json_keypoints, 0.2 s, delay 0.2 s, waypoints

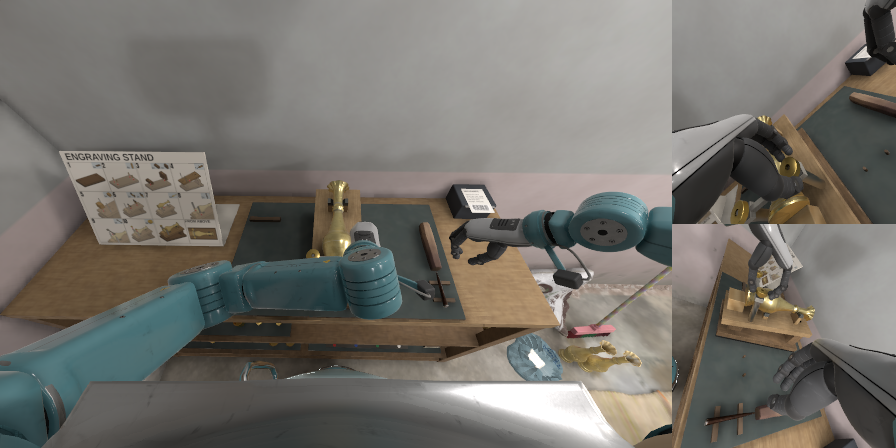R 363 -292 202, 0 0 -100, 65 76 0, 16, tips 16 31 124, 24 62 125, 7 62 125. L 362 -59 210, 17 0 -98, -98 1 -17, 33, tips 15 -23 125, 23 -71 126, 6 -71 125. Base. Head 0 52. Camera 111 0 643, 61 0 -79, 0 -100 0
{"right": {"points": [363.7, -291.7, 322.3, 351.5, -305.4, 202.4, 374.9, -278.2, 202.3], "thumb": [15.6, 31.2, 124.3], "index": [24.1, 62.1, 125.2], "middle": [6.9, 62.1, 125.4]}, "left": {"points": [340.9, -58.4, 328.6, 335.7, -58.8, 205.9, 387.9, -59.2, 215.1], "thumb": [14.7, -23.1, 124.6], "index": [23.4, -70.9, 125.5], "middle": [5.9, -71.4, 125.4]}, "base": [0.0, 0.0, 0.000], "head": [-0.001, 0.909]}

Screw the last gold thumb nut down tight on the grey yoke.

{"right": {"points": [363.2, -291.8, 322.4, 351.7, -304.9, 202.3, 375.5, -277.6, 202.5], "thumb": [15.5, 30.5, 124.3], "index": [24.1, 62.3, 125.2], "middle": [6.9, 62.1, 125.3]}, "left": {"points": [340.2, -58.7, 327.8, 338.2, -58.1, 205.6, 384.4, -58.5, 213.8], "thumb": [14.7, -27.6, 124.6], "index": [23.4, -66.9, 125.5], "middle": [5.9, -67.9, 125.4]}, "base": [-0.1, 0.1, 0.000], "head": [-0.004, 0.902]}
